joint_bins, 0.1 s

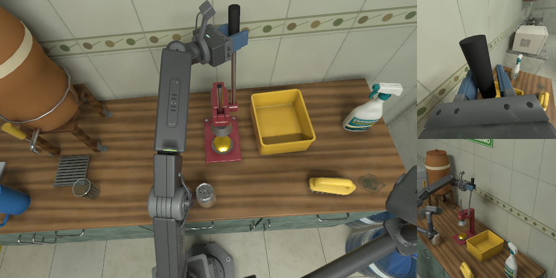R joints 19 36 32 111 -58 -127, 548 -328 1379, 31 -95 -8, -94 -32 13, 38. Camera 62 -164 1809, 45 -4 -89, -24 -97 -7

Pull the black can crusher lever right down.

128 128 128 129 128 128 141
